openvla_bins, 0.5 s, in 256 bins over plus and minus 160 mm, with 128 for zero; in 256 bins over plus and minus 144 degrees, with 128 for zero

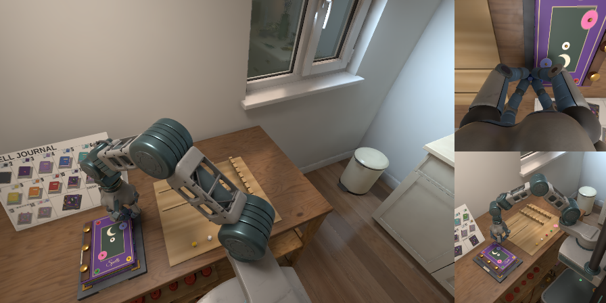R -361 225 767, 0 73 68, -93 -26 28, 13, tips 0 -16 158, 16 0 158, 0 16 158, -16 0 158. Base. Camera 794, 0 -73 -69

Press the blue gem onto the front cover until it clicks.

104 127 146 128 128 128 0 128 128 128 128 128 128 128 128 128 128 128 128 128 128 128
